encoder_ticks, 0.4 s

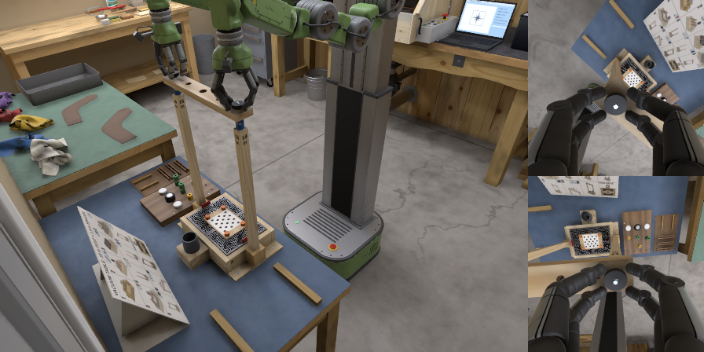R joints -8 71 39 2 58 -146 159, 681 -119 1263, 0 0 -100, -6 -100 0, 26, tips 18 -21 147, 18 21 147, -18 21 146, -18 -21 147. L joints 1 66 37 16 75 -164 -153, 680 208 1262, 0 0 -100, 68 -73 0, 26, tips 18 22 147, 18 -21 147, -18 -21 146, -18 21 146. Torso joints 815. Base. Camera 1172 916 1663, -50 -63 -60, -75 65 -6
1962,2854,2495,2067,2710,389,3859,26,18,-21,147,18,21,147,-18,21,146,-18,-21,147,2059,2794,2470,2226,2900,178,307,26,18,22,147,18,-21,147,-18,-21,146,-18,21,146,815,0,0,2048

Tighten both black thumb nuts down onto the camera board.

1962,2843,2465,2136,2766,323,3513,25,18,-21,147,18,21,147,-18,22,146,-18,-21,147,2060,2812,2510,2133,2793,296,601,26,18,21,147,18,-21,147,-18,-21,146,-18,22,147,815,0,0,2048
